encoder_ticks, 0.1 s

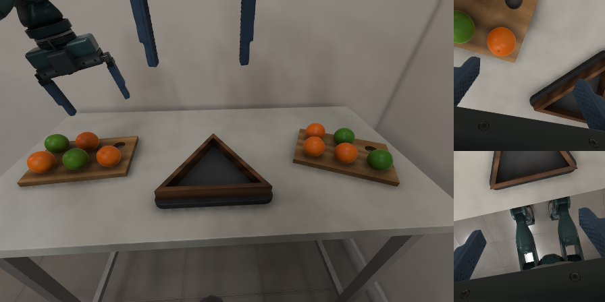R joints 144 2 -114 66 -34 98 -124, 416 13 314, 0 0 -100, 0 -100 0, 110. L joints 109 39 -89 66 105 -98 44, 570 251 187, 9 -18 -98, 23 -95 20, 110. Torso joints 263. Base. Head -4 38. Camera 116 -5 384, 79 -5 -61, -6 -100 0
3681,2075,756,2796,1657,3165,634,110,3284,2489,1032,2795,3247,937,2545,110,263,0,0,2048,2007,2477

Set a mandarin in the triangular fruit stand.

3681,2076,756,2796,1657,3165,634,110,3330,2464,945,2773,3276,928,2664,110,263,0,0,2048,2009,2476
